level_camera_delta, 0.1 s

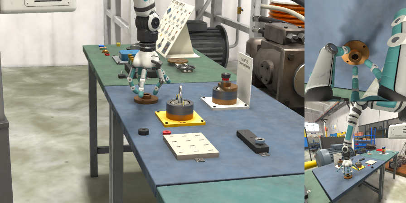R -12 500 1808, 0 100 0, -89 0 46, 54, tips 0 -35 147, 113 -37 129, 21 28 147, -21 28 147, -113 -37 129. Base. Camera 542, 1 29 96, 100 -2 0

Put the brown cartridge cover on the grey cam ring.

R500513500500500500491t500505500i500500500m497496500r503496500l500500500 B500500500
